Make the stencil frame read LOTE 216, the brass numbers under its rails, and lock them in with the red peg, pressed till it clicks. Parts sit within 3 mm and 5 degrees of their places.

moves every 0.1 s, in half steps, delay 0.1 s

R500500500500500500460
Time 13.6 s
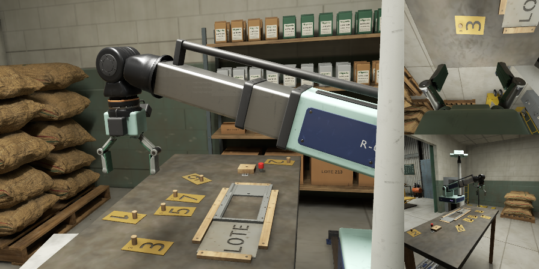C513 R457561438500600500596500474096e479510428

R506502508500502500460
R515504521500506500460
R534508549500516500460
R556512577500524500461
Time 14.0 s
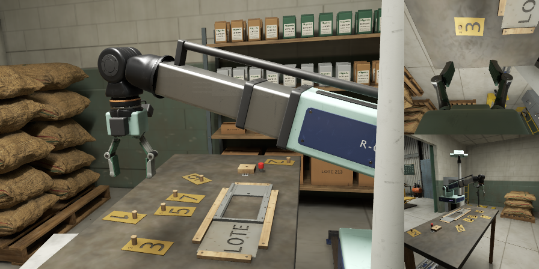C513 R459561441500600500596500471051e480511430

R577516606500534500500
R592520625500538500500
R599522637500542500500
R602524642500544500500
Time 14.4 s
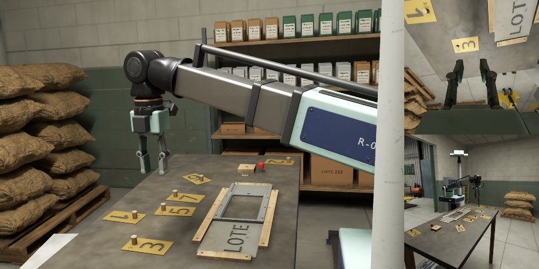C513 R472564458500600500589500454034e491513444

R604524642500544500500
R604524642502544499500
R604524642502544499500
R604524644502544499500
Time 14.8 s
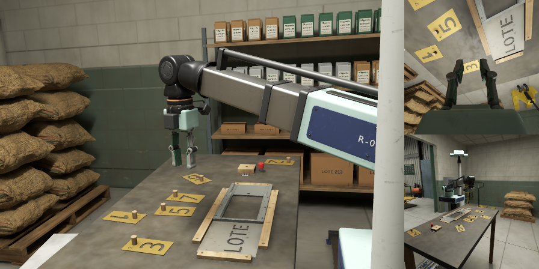C513 R487568480500600500575500434034e505516463

R604524644501546498500
R604524644500546500500
R606524643500546500500
R606524643502544501500
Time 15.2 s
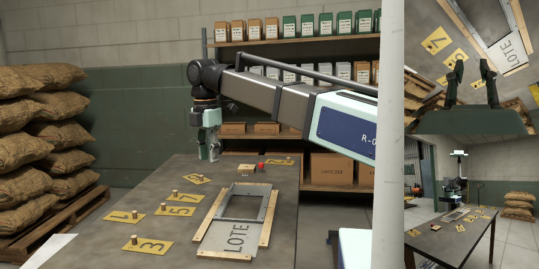C513 R503571502500600499557500418034e518519483

R606522643502544499500
R604524644502544499500
R604524644501544498500
R604524644501544498500
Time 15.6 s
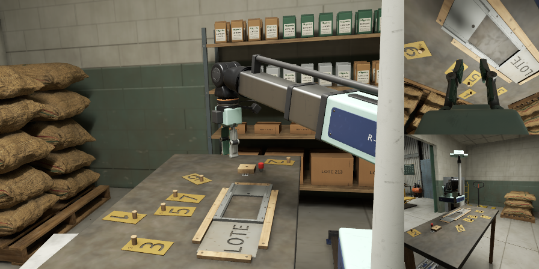C513 R519575524500600500537500407034e531522502

R604524642500544500500
R604524642500544500500
R604524642500544500500
R604524644501546498500
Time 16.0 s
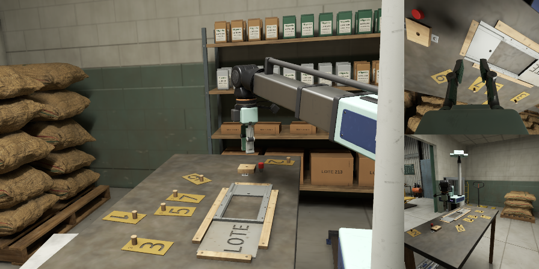C513 R535579546499600499514499401034e544525523

R606522645502546499500
R606524643502546499500
R606524643502544499500
R604524642500544500500
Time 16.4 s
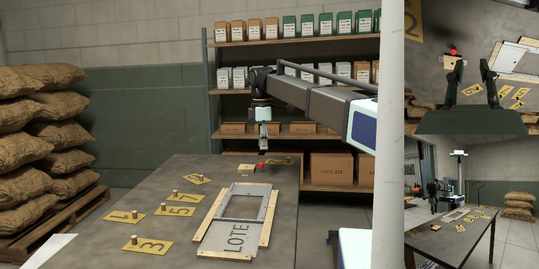C513 R551582568500600500490500401034e557528544

R601526639500542500500
R599532637500542500500
R589542622501538498500
R575552604501532498500
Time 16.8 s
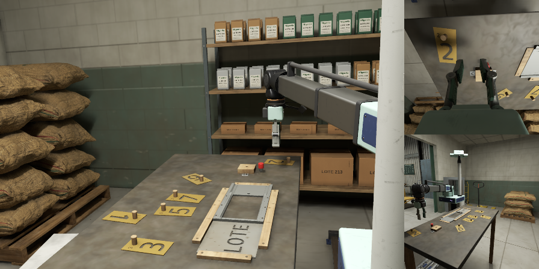C513 R566587589500600499468499405034e570532565

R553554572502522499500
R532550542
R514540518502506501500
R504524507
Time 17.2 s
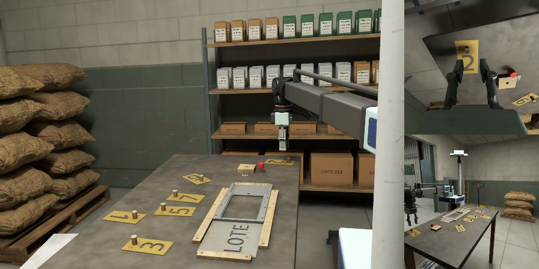C513 R573595598500600500459500409034e576539573

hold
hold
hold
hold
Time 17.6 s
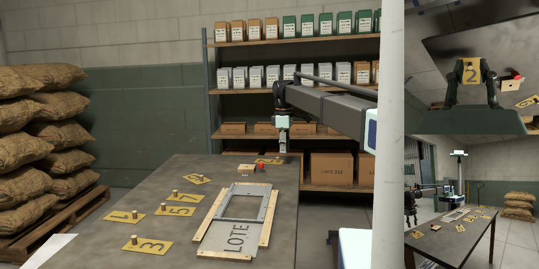C513 R573596598500600500459500409034e576540574

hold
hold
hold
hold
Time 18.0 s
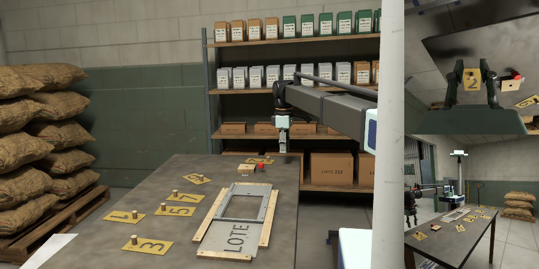C513 R573596598500600500459500409034e576540574

R489500503
R475500510
R449500519500502500500
R430500529
R419500532
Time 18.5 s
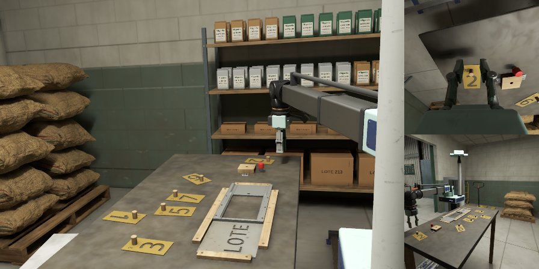C513 R567596601500600500458500409034e571540576

R421500532
R435500526
R452500518
R472500511500502500500
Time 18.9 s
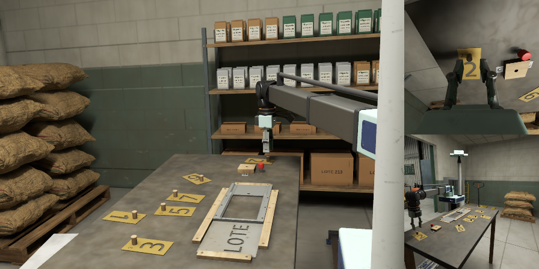C513 R556596605500600500458500409034e561540580

hold
hold
hold
hold
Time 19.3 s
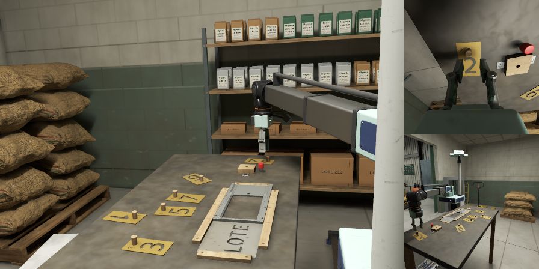C513 R555596606500600500457500410034e559540581

R504510501500498500500
R509522505
R513540506
R513550506
R510550503
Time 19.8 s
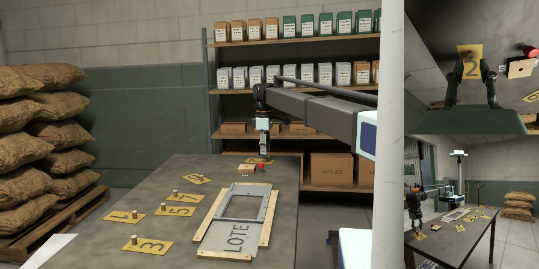C513 R556601606500600500458500409034e561544582

R504540501
R502524501
hold
hold
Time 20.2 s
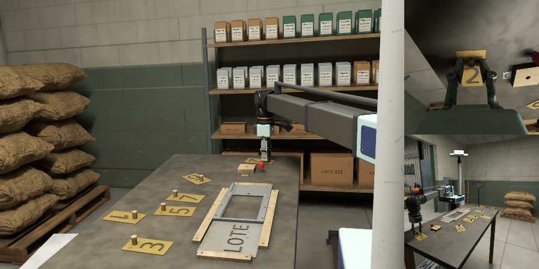C513 R557606607500600500458500409034e561549582

R500502500500500500466
hold
hold
hold
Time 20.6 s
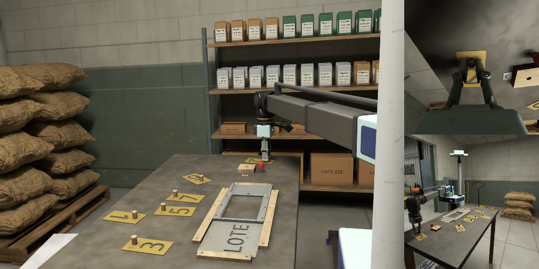C513 R557606607500600500458500409013e561549582

hold
hold
R500482500
R499462498500496500500
R495434488500484500500
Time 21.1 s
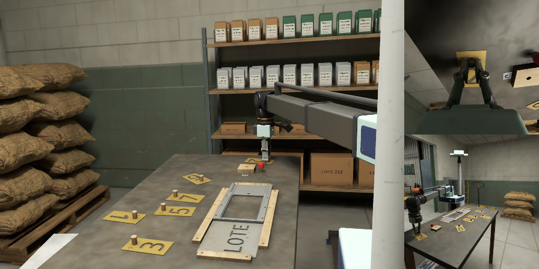C513 R557604607500600500458500409013e561547582

R489416472500466500500
R477420448500434500500
R467438425500402500500
R457464405500378500500
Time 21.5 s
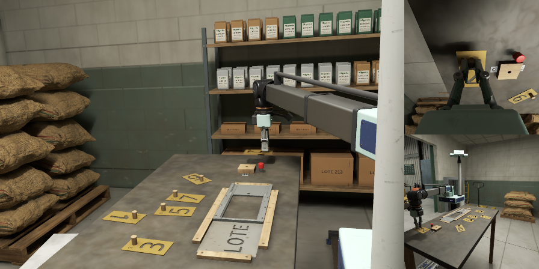C513 R554593600500600500485500401013e559537576

R454482396500366500500
R453494392500360500500
R453498392500358500500
R451500389498358499500
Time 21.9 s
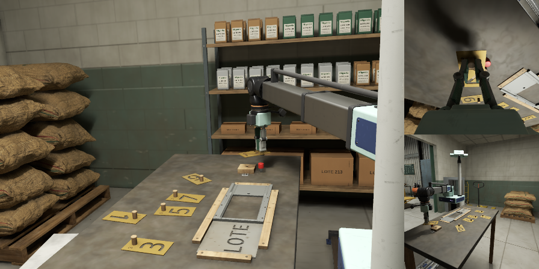C513 R547591584500600501554500416013e553535560

R451500389498358499500
R451500389498356499500
R451500391500356500500
R451498391500356500500
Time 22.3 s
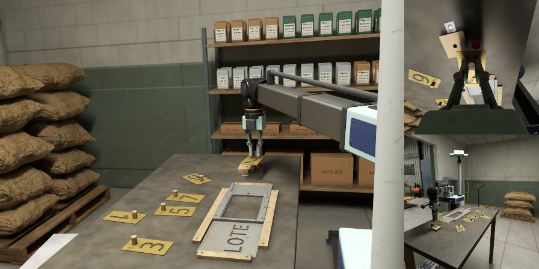C513 R539591567500600500597500475013e547535544

R451498389500356500500
R451498389498356499500
R451500389498358499500
R454506394498362499500
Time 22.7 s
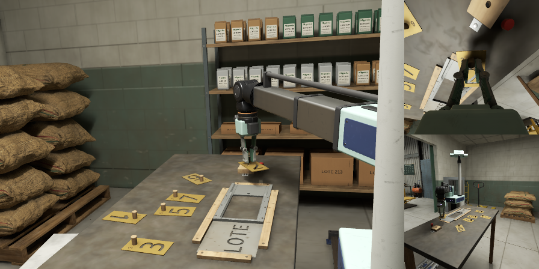C513 R532591551500600500587499549013e541535527

R455516399500368500500
R462534413500386500500
R468552429500406500500
R479558455498438499500
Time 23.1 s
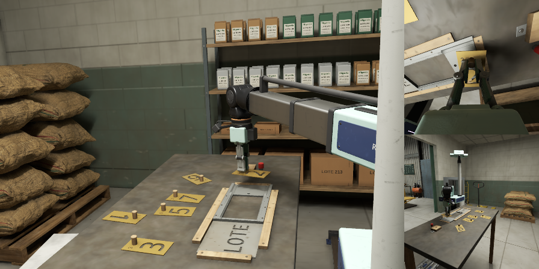C513 R526595536500600501541499591013e536539513

R488552474498464499500
R496534491
hold
hold
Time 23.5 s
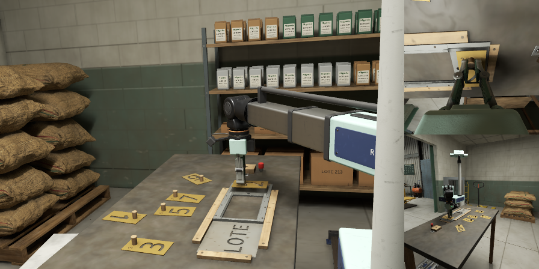C513 R524601533500600500526500597013e535545511

hold
hold
R500506494
R499514489
R497520489
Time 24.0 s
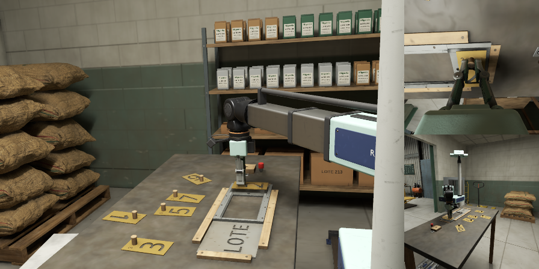C513 R524602533500600500526500597013e535546510

R498520491
R495514486
R494508478
R489502464
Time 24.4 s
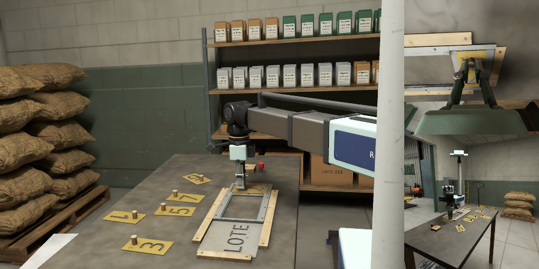C513 R524605531500600500526500597013e534548508

R485502448
R478502421
R473502395
R466502373
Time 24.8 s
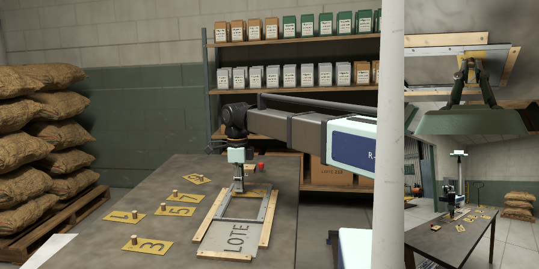C513 R521605521500600500526500597013e532548499

R462502359
R460502357
R463502363
R468502381
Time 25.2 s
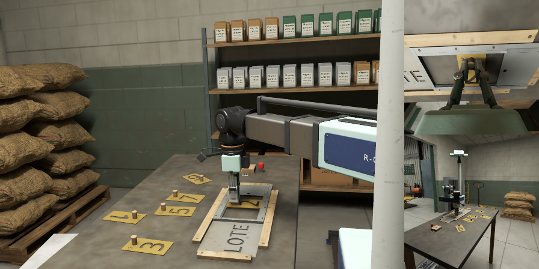C513 R515605500500600500526500597013e528548479

R476502406
R483502433
R487502455
hold
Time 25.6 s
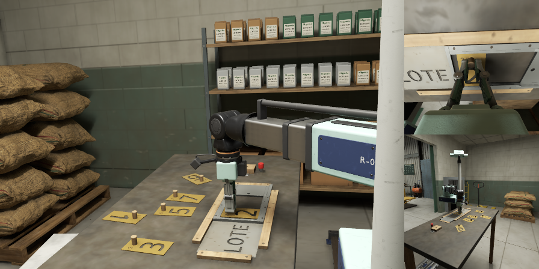C513 R512605488500600500526500597013e527548468

R495502486
hold
hold
R499502498500500500513
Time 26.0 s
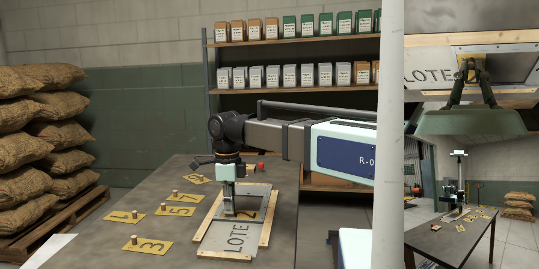C513 R511605486500600500526500596013e526548466

hold
hold
hold
R502498501499500502508
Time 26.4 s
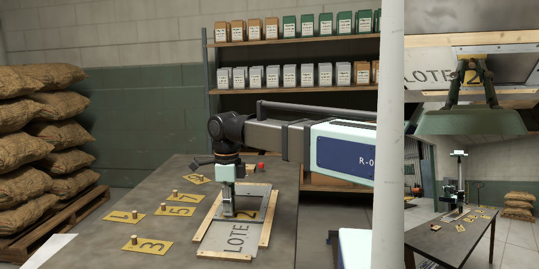C513 R511605486500600500526500596026e526548466

R502484501
R499466502500504500500
R489444501500516500500
R474432503500534500500
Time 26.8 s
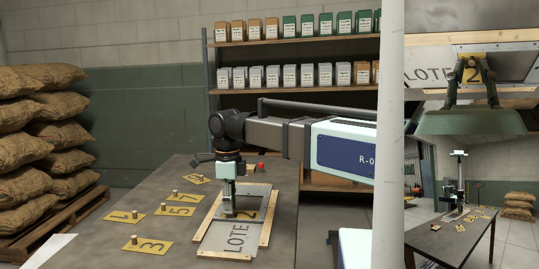C513 R511601486500600500528500596034e526545466

R453440504500564500500
R434456507500592500500
R417476508500614500500
R406488510500626500500
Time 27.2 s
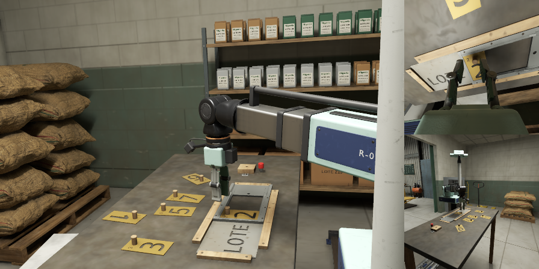C513 R503593487500600500564500577034e518538467

R404494511500634500500
R402498510500636500500
R402500510500638500500
R400500510499638502500
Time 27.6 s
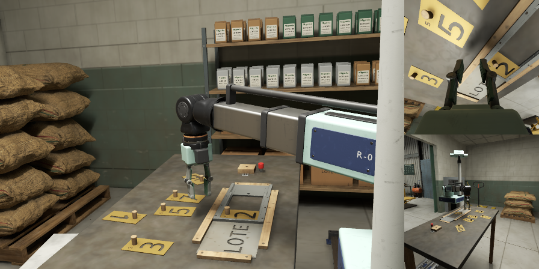C513 R488592488501600500598499517034e504537470

R400500510499638502500
R400500510499638502500
R402500510500638500500
R402500510500638500500
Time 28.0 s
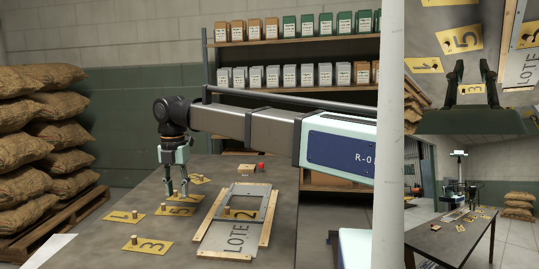C513 R473592490500600500585500447034e490537473

R402500510500638500500
R402500510502638501500
R402502509502634501500
R406504510502630501500
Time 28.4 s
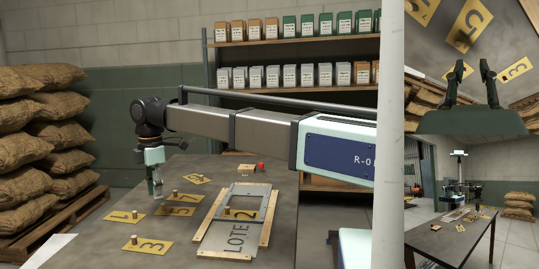C513 R457592492501600500529500404034e476537475

R417506508499616502500
R429510508499600502500
R449516505499572502500
R466520503500548500500
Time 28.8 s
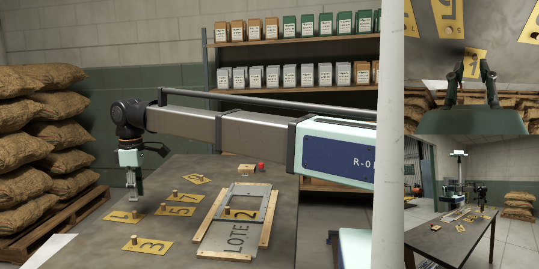C513 R446594493500600500473500404034e465538477

R481518501500526500500
hold
hold
hold
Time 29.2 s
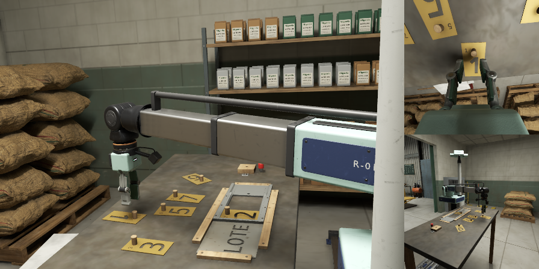C513 R444596493500600500463500407034e463540478

hold
R501510496
R504524493
R505540489
R505550491
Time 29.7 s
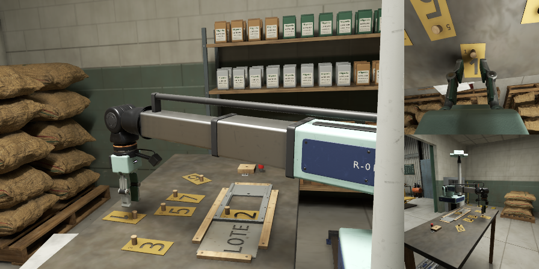C513 R444599492500600500463500407034e463542477

R502548492
R501542496
R501526498
hold
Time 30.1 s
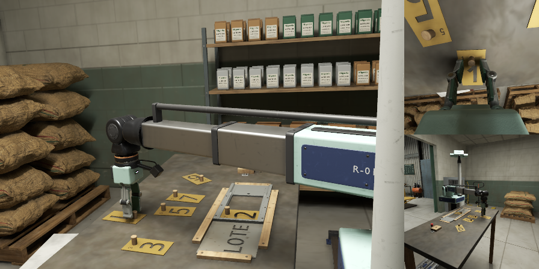C513 R444605491500600500463500407034e464548476

hold
R500502500500500500466
hold
hold
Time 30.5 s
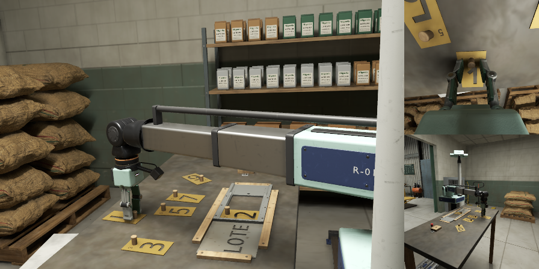C513 R444606491500600500463500407033e464549476

hold
hold
hold
hold
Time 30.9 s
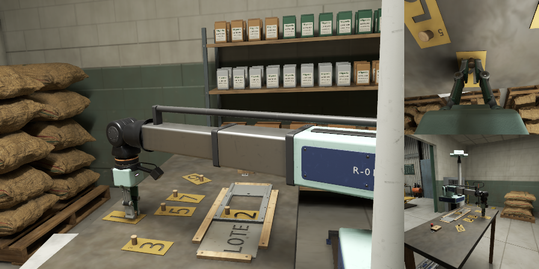C513 R444606491500600500463500407013e464549476

hold
R500482500
R501462502500498500500
R512434508500486500500
R529416514500468500500
R557422528500436500500
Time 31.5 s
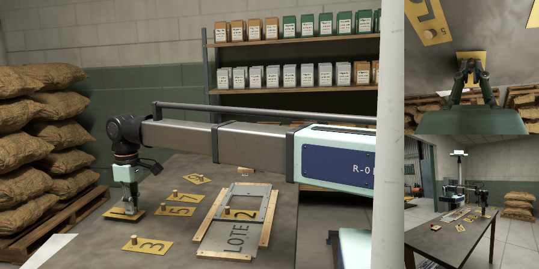C513 R445600492500600500466500406013e465542477

R582440541500404500500
R602464553500380500500
R615482558500368500500
R618492561500362500500
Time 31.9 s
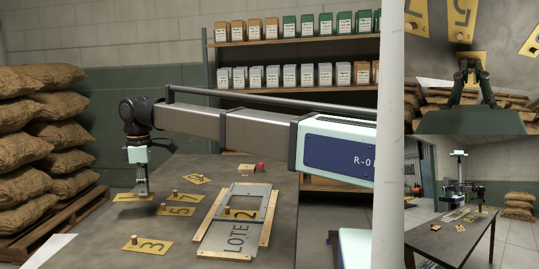C513 R457591498500600500513500401013e477536482

R620498562500358500500
R620500562500358500500
R620500562500358500500
R620498562500358500500
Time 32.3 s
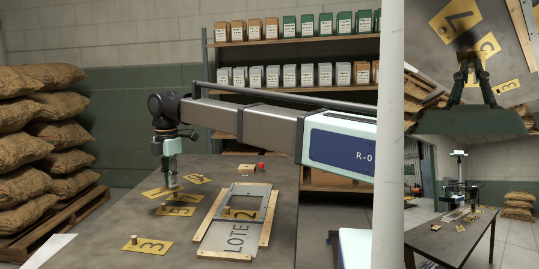C513 R475591507500600500577500436013e494536490

R620498562500358500500
R620500560502356501500
R620500560502356499500
R620500560502356499500
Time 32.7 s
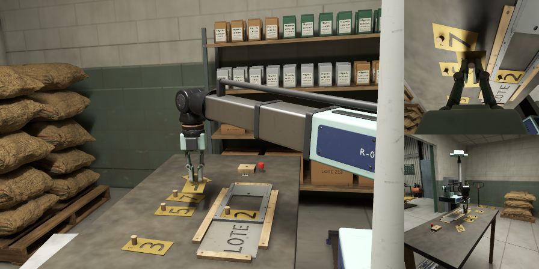C513 R494591517499600500600501505013e510536498

R618500561501358498500
R616506561501362498500
R609516557500370500500
R595538547500388500500
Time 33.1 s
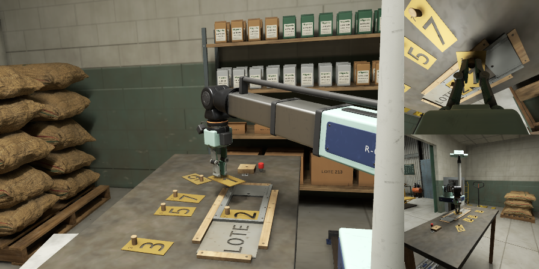C513 R512591526500600500570500572013e526536505

R575554537500410500500
R549560524501440498500
R527554514501466498500
R511534505
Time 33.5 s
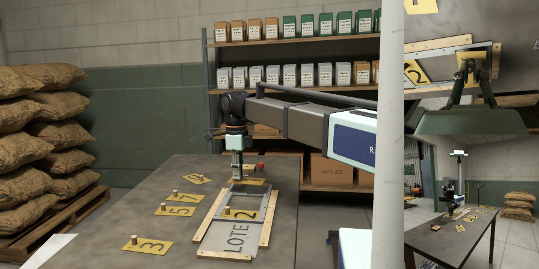C513 R523599532500600500531500595013e534543510

hold
hold
hold
R500500500
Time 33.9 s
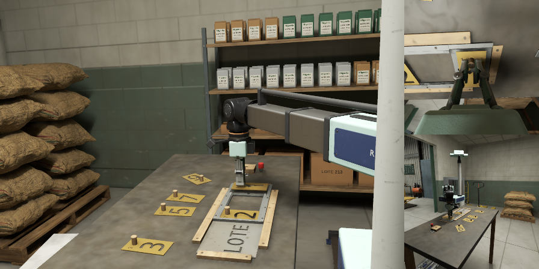C513 R524602532500600500527500596013e534546510

hold
R500502500
R498506499
R498512499
R499516498
R499516498
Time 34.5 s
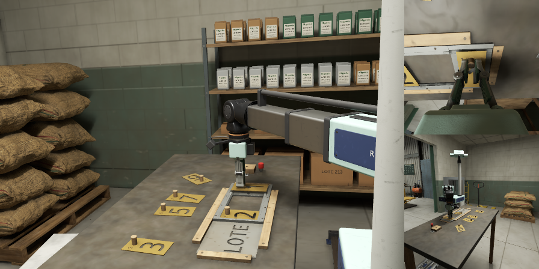C513 R524604532500600500527500596013e534547510

R497512489
R493506479
R491502466
R487502451
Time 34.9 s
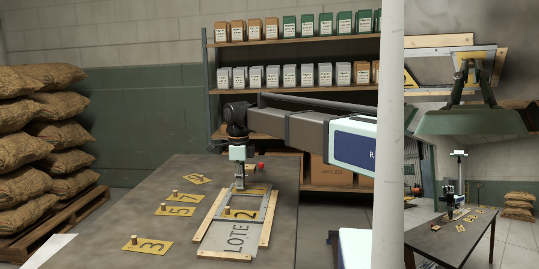C513 R523605530500600500527500596013e534548507

R480502428
R474500406
R470500388
R470500384
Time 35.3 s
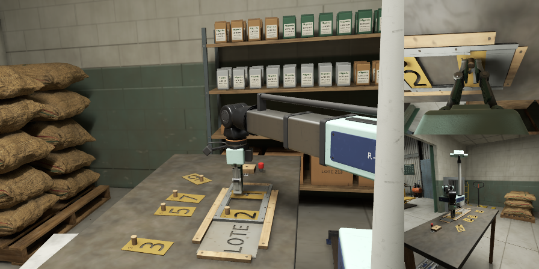C513 R520605517500600500527500596013e531548495

R472500397
R477500417
R485502442
R490502460
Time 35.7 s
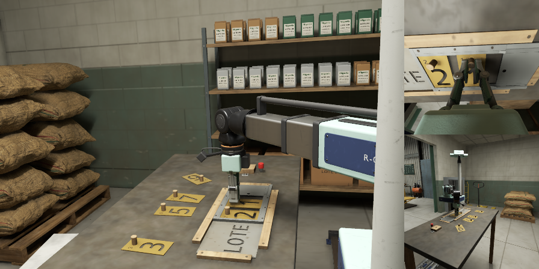C513 R516605503500600500527500596013e529548482

R494502478
hold
hold
hold
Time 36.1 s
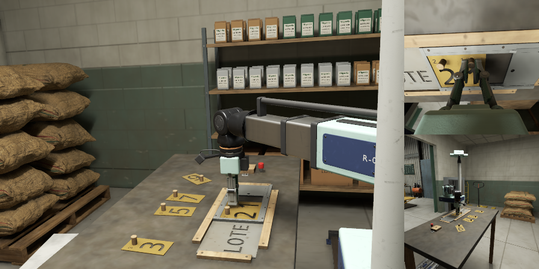C513 R515605501500600500526500596013e529548480

R499502498500500500513
hold
hold
R500500500
R502496501500500500508
